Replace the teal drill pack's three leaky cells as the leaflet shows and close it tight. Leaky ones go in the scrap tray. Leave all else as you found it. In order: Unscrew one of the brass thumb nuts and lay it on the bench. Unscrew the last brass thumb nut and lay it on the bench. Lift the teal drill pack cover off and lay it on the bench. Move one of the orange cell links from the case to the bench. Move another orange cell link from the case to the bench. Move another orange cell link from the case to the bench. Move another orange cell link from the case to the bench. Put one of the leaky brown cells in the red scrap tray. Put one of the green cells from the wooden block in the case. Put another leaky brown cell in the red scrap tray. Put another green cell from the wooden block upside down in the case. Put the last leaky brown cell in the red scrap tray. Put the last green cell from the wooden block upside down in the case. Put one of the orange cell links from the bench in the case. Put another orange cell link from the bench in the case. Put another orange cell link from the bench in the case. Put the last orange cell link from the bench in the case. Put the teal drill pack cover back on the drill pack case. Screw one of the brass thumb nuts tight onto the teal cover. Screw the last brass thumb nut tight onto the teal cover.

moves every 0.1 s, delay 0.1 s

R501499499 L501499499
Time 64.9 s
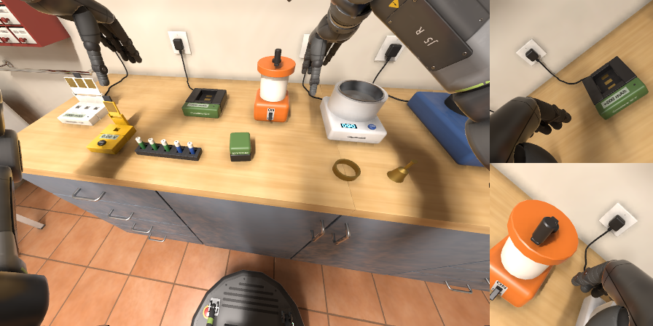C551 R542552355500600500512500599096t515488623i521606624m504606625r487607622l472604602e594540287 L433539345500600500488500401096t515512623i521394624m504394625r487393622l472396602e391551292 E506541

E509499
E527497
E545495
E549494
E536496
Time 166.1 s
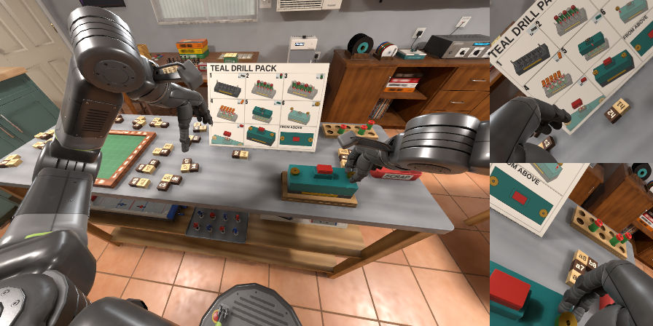C547 R571593318500600500523500597016t516530624i524561625m506561625r490541558l479540552e618522240 L468566334500600499468499405096t515512623i521394624m504394625r487393622l472396602e401568311 E518540

R501499499500455501500
R500499499500457501500r500502499l500501499e513526492
R500499499500458500500e514541500
R500499499500458501500e511547507 Le501502501
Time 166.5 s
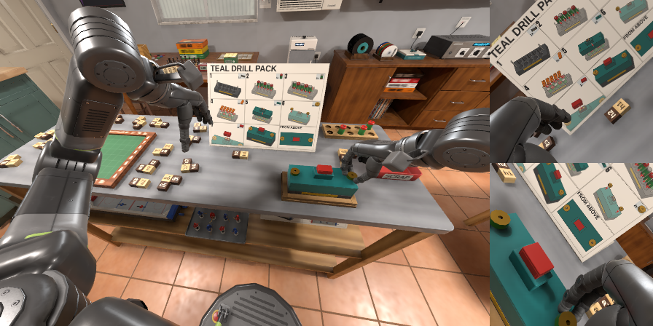C547 R571593318501600501464500593016t516531624i525561625m506561625r490542556l478541551e625529233 L468566335500600499468499405096t515512623i521394624m504394625r487393622l472396602e401568311 E518540

R501499499500454500500t499513496i498493498m500492497e505545515
R501499499500450500500t499510497i498495498m500494497
R500499499500447500500t499512497i498493498m500493497
R500499499500447500500t499514496i498492498m500492497
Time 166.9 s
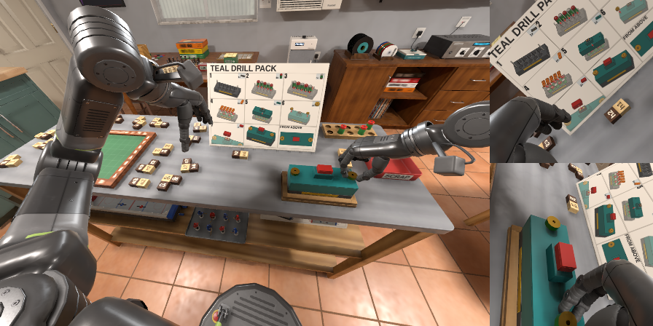C547 R571593318500600500414500551016t516531624i524562625m506562626r490543556l478542551e626547240 L468566335500600499468499405096t515512623i521394624m504394625r487393622l472396602e401568311 E518540

R500499499500446500500t499515495i499491497m500491496
R500499499500446500500e475505543
R500499499499446500500m500490496
R500499499500447499500t499510497i498495498m500493497e468496542
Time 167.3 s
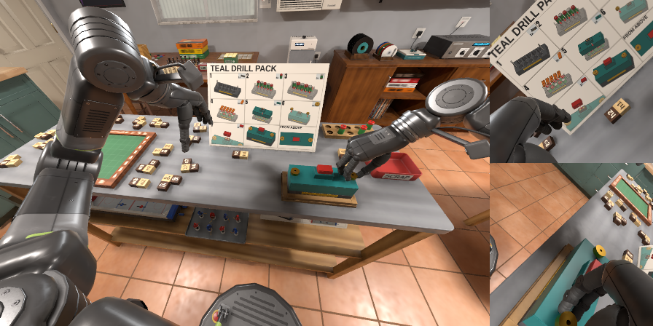C547 R571593318500600501400500493016t515531624i524561625m506562625r490543556l478542551e621550251 L468566334500600499468499405096t515512623i521394624m504394625r487393622l472396602e401568311 E518540

R500499499500447499500
R500499499500448499500t500512497i498494499m500492497e466493534
R500499499500456500500t500514496i499492498
R500498499500466499500t500516495m499491496e477487519
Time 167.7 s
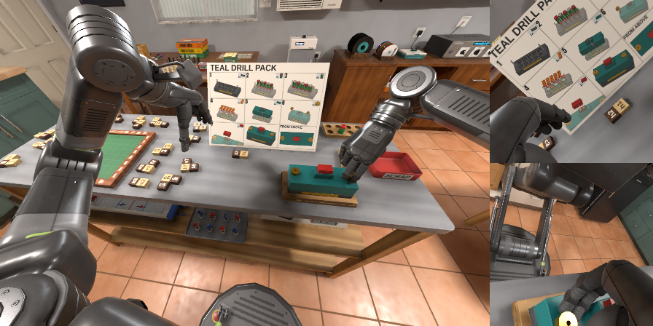C547 R571593318499600500427500432017t515530624i524562625m506562625r490543556l478542551e609549265 L468565334500600499468499405096t515512623i521394624m504394625r487393622l472396602e401568311 E518540

R500499499500480499500
hold
Rt500511497i499495498m500494497
Rt500512496i498494498m500493497
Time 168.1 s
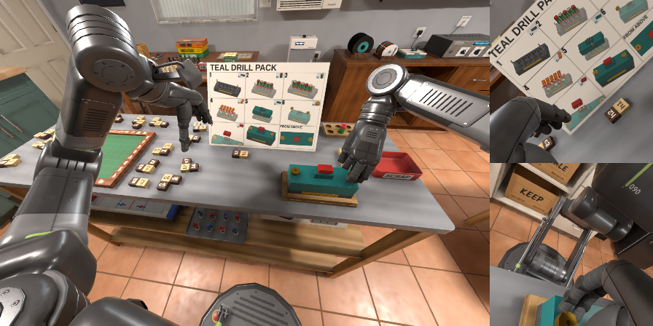C547 R571593318500600500452500412016t515530624i524561625m505561625r490543556l478542551e604546270 L468565334500600499468499405096t515512623i521394624m504394625r487393622l472396602e401568311 E518540

Rt500511497i499495498m501494498
Rt500506499i499497499m500497499
Rt500501500i500499500m500499500
R501499499500502500500t500499500i500501500m499501500
Rt500499500i500501500m500502500
R500499499500503500500t500498500i500502500
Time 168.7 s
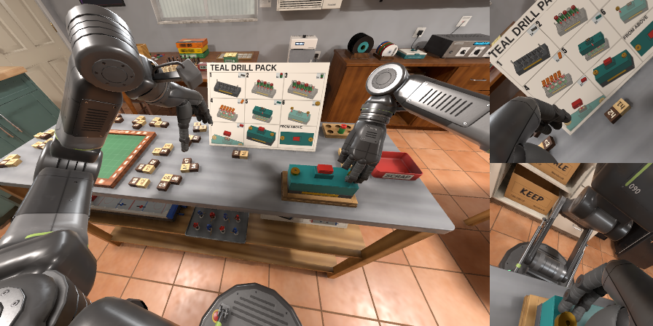C547 R571593318500600500450500413020t516528624i524563625m505563626r490543556l478542551e604546270 L468565334500600499468499405096t515512623i521394624m504394625r487393622l472396602e401568311 E518540

Rt500498500i500502500m500502500
R500499499500506500500t500494500i500508500m500508500r500499502l500499501
R500499499501513500500t499496500m500507500r500498506l501498505e507498494
R501499499501526500500i499504500r500499505l500499504
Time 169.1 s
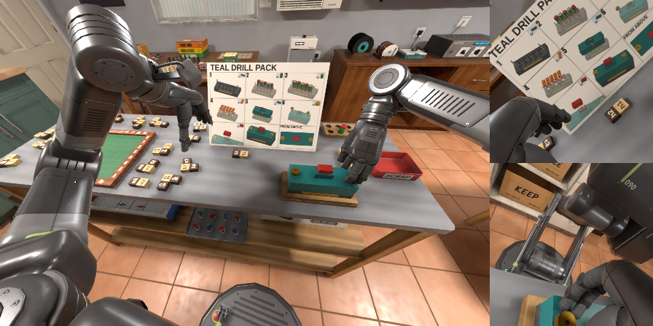C547 R571593318500600500444500417031t515524624i524570625m506569626r490542558l478541552e605546269 L468565334500600499468499405096t515512623i521394624m504394625r487393622l472396602e401568311 E518540

R501499498501542500500m501501500r500499503l501498504
R501499498500555501500r500498504l501498503e534499464
R501499498500561501500l501499503
R501498499500562501500
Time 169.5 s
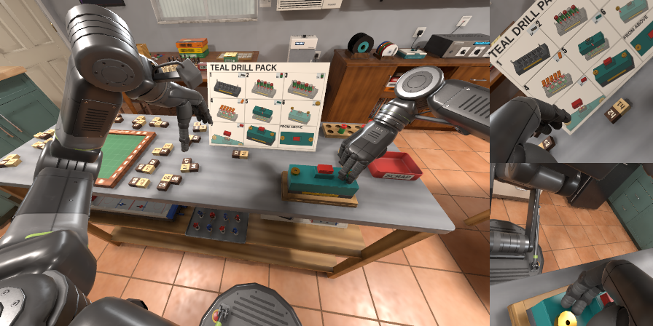C547 R571593318501600500410501457032t515523624i524570625m506571626r490540563l479538557e613546261 L468565334500600499468499405096t515512623i521394624m504394625r487393622l472396602e401568311 E518540

R500499499501562501500r500500502l500500501e531493451
R500499499501561501500l500500501
R500498499501557501500r500501501l500500501
R500498499501554501500e510478465
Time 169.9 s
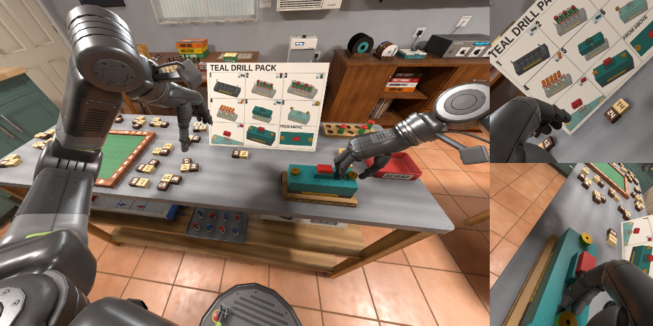C547 R571593318501600500406501534032t515523624i523570625m507571626r490540565l479538559e624543244 L468565334500600499468499405096t515512623i521394624m504394625r487393622l472396602e401568311 E518540

R500498499501549500500
R499498499501545500500
R499500499500542500500e494471491
R499499499500541501500e494480497
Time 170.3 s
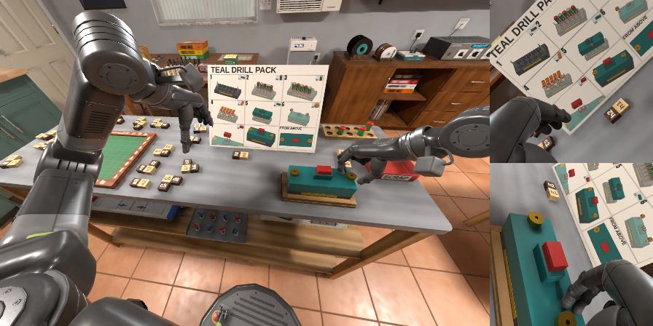C547 R571594319500600500444500583032t515523624i523570625m507571626r490540566l479539559e626535234 L468566335500600499468499405096t515512623i521394624m504394625r487393622l472396602e401568311 E518540

R499499499500541500500e497494503
R499498499500543500500e499508511
R500499499500549500500e494508522
R500499500500555500500
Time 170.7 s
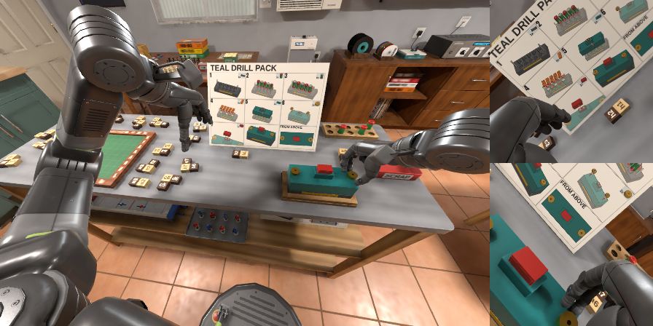C547 R571593318500600499494501600032t515523624i523570625m507571626r490540566l479539559e625531234 L468565335500600499468499405096t515512623i521394624m504394625r487393622l472396602e401568311 E518540

R500499500500559500500
R499498500500561499500
R499499499500562499500e460481547
R499499499500563499500e455482546
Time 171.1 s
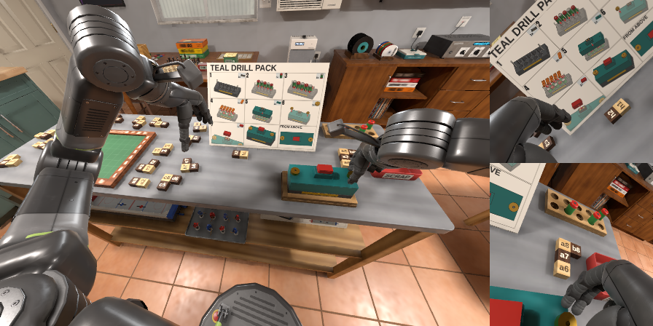C547 R571593318499600500565500576032t515523624i523570625m507571626r490540566l479539559e618529248 L468565334500600499468499405096t515512623i521394624m504394625r487393622l472396602e401568311 E518540

R500499499500562499500
R500499498499563500500e458492536
R500500498498562500500e456486529
R501499499499560500500e458486524
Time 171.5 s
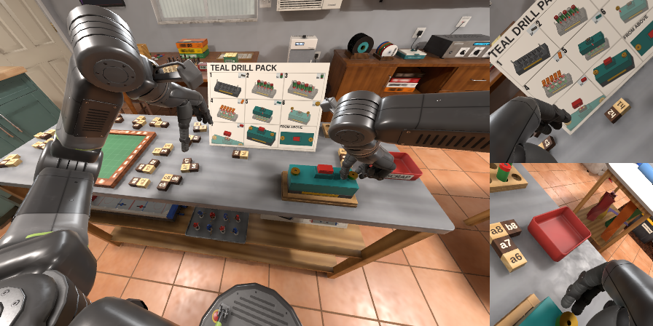C547 R571593318500600500600500497032t515523624i523570625m507571626r490540566l479539559e599522265 L468565334500600499468499405096t515512623i521394624m504394625r487393622l472396602e401568311 E518540

R500498499500551500500e468491517
R500498499500538500500e478495511
R501499498500522500500
hold
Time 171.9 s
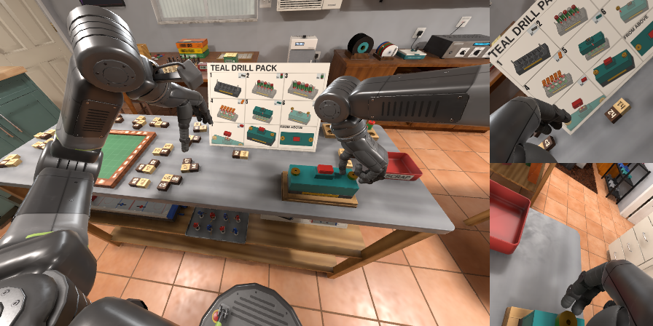C547 R571593318500600500584500446032t515523624i523570625m507571626r490540566l479539559e589520270 L468565334500600499468499405096t515512623i521394624m504394625r487393622l472396602e401568311 E518540

hold
R500499499
hold
Rt500505500i500495500m500494500
R501499499500499501500
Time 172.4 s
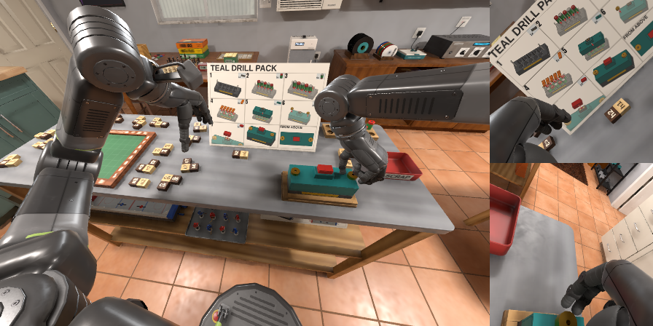C547 R571593318500600500583500444032t515523624i523570625m507570626r490540566l479539559e589520271 L468566334500600499468499405096t515512623i521394624m504394625r487393622l472396602e401568311 E518540

R501499499500498501500t500505500i500495500m500494500
R501499498500498500500t500504500i500495500m500494500
R500499498500498500500t500504500i500495500m500497500
R500499499500498500500t500501500m500500499
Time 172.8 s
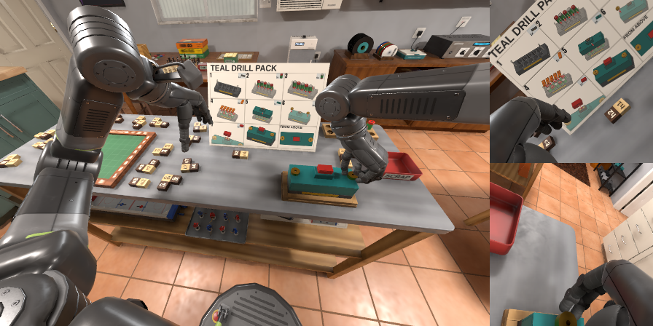C547 R571593318500600500584500446020t515529624i524564626m507563626r490540566l479539559e589520270 L468565334500600499468499405096t515512623i521394624m504394625r487393622l472396602e401568311 E518540

R500499499500494500500t500506498i500497499m500496498
R500499499500488500500t501511497i499495498m499493497r500500497l501501498
R500499499500476500500t501511497i499494498e505492492
R500499499501462500500t501511497i499493498m500493498l501500497
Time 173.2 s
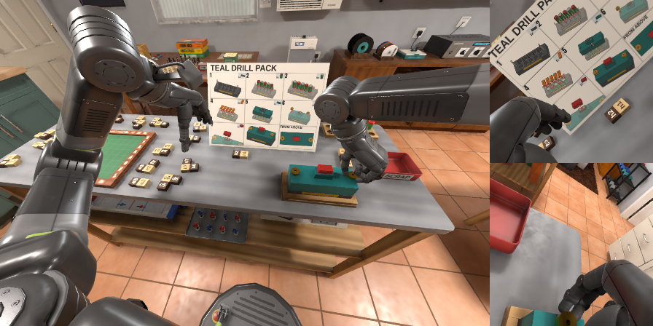C547 R571593318500600500589500455017t516531624i524563626m506563625r490540564l479539558e590519270 L468566334500600499468499405096t515512623i521394624m504394625r487393622l472396602e401568311 E518540

R501499499501452500500t500511497r500500497l500500498
R501499499500448500500l500500498e523491477
R501499499500448500500t500512497m500492497r499500497l500500498
R500499499500448500500t500514496i498492498r499500497l500501498
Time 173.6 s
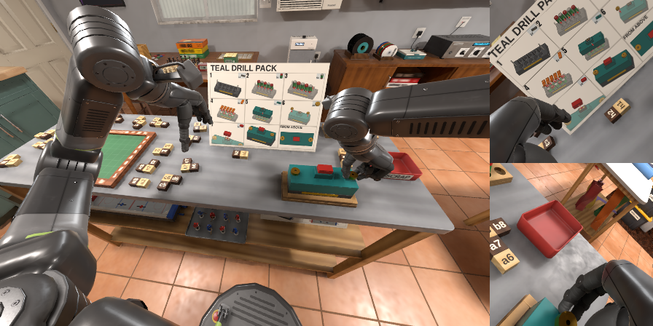C547 R571593318500600500599500514017t516531624i524562625m506562626r491540561l479539555e596516264 L468565334500600499468499405096t515512623i521394624m504394625r487393622l472396602e401568311 E518540

R500499499500447500500t500516495i498492497m499491496l500501498e536503467
R500499499500447500500r500501497l500501498
R500499499501447500500t501516495l500501498e537511462
R500499498501448501500t501514496i499493498m500492497
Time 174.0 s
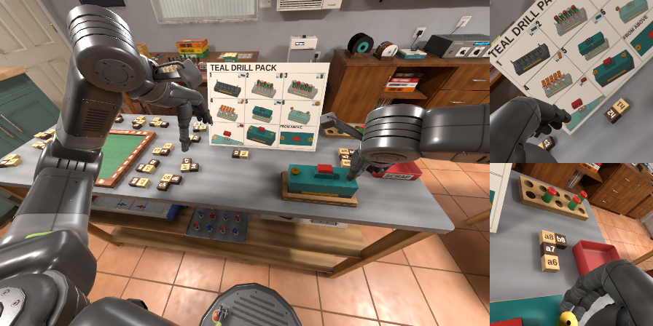C547 R570593318500600500561500580016t515531624i524562625m505562625r490541557l478541552e611517248 L468565334500600499468499405096t515512623i521394624m504394625r487393622l472396602e401568311 E518540

R500499498500448500500t500511497i499495499m501494498r500501499l500501499e532517463
R500499499500449500500
R500499499500451500500t500513496i499493498m500493497r500502499
R500499499501454501500t501515495i499492497m500491496
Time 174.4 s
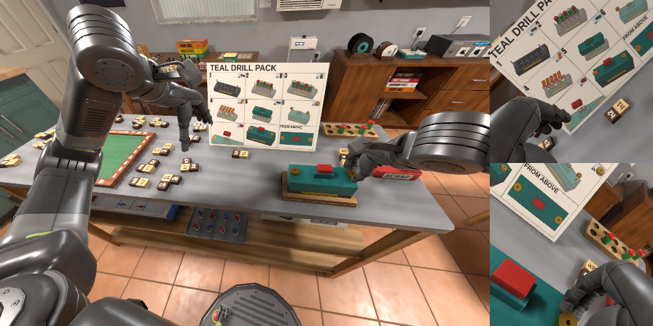C547 R570593318500600500507500600017t515531624i524562626m506562626r490542556l478542551e619522238 L468565334500600499468499405096t515512623i521394624m504394625r487393622l472396602e401568311 E518540

R500499499501456501500t501516495i499491497e515528489
R500499499501457500500e515537495
R500499499500457500500i498493498e512543504
R500499499500455500500m499492497e507545511
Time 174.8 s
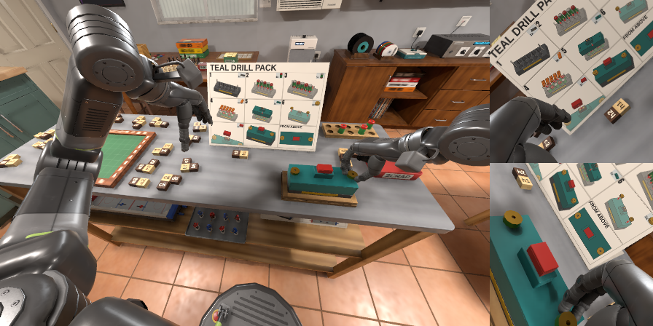C547 R570593318500600500452500588016t515531624i524561625m507562625r490543556l478542551e626532233 L468565334500600499468499405096t515512623i521394624m504394625r487393622l472396602e401568311 E518540

R500499499500452500500t500514496i498494498m499493498
R500499499501449500500t500515495i499492497m500492497
R499499499501447500500t500516495
R499499499500446500500
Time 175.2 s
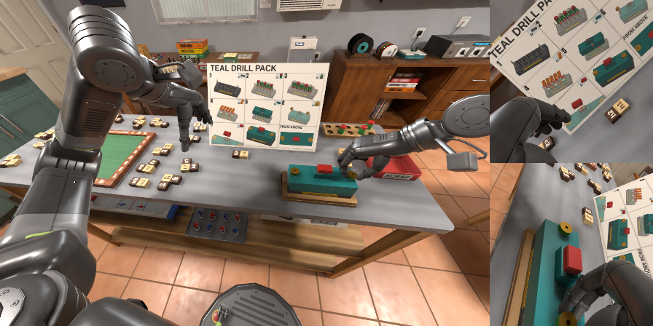C547 R571593318500600500410500544016t515531624i524562625m506562626r490543556l478542551e627546239 L468565334500600500468499405096t515512623i521394624m504394625r487393622l472396602e401568311 E518540

R499499499500446500500t500513496i498493498m500493497e477506542
R499499499500446500500t500515496m499492497
R500499499501447499500t501516495i498492498e470497541
R500499499500447499500e466494541
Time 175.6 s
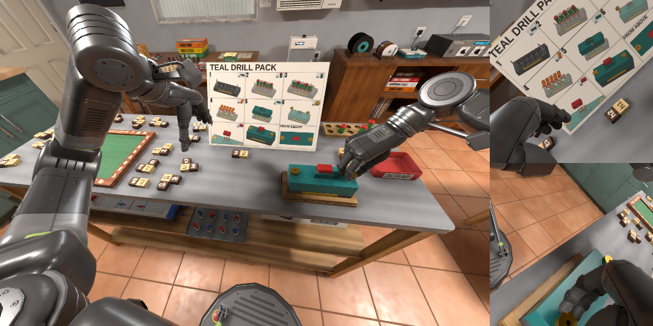C547 R570593318499600500403499476016t515531624i523562625m506562625r490543556l478542551e619549253 L468565334500600499468499405096t515512623i521394624m504394625r487393622l472396602e401567311 E518540

R500499499500447499500
R499499499500451499500
R499499499500460499500e474491521
R500499499500473499500
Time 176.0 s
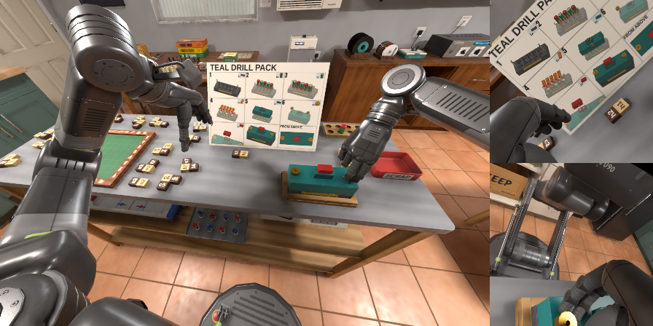C547 R570593318499600500437499422016t516531624i523562625m506561625r490543556l478542551e608548266 L468565334500600499468499405096t515512623i521394624m504394625r487393622l472396602e401567310 E518540

R500498499501486499500e490488506
hold
R501499499t499516495
R501499499500500499500t498511497i499494498m501495498
